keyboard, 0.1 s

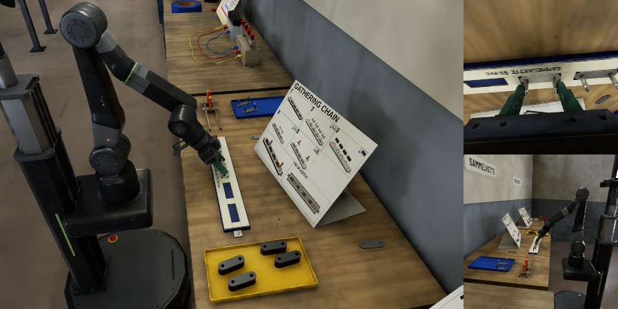R -28 751 922, 54 84 10, -18 0 98, 57. Base. Camera 793, 0 61 79, 100 0 0

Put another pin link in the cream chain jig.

> z12
